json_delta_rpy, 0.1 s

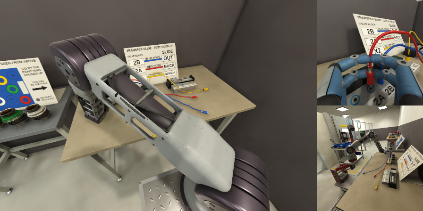R 926 231 99, 81 -58 1, -58 -81 -1, 0, tips 19 -7 128, 18 6 129, -18 12 127, -18 -12 128. Base. Head -17 46. Camera 285 166 532, 67 -21 -72, -30 -95 0

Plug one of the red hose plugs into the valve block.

{"arm": {"position": {"x": -0.4, "y": 0.0, "z": -2.7}, "rotation": {"roll": -0.1, "pitch": -0.3, "yaw": 0.0}}}
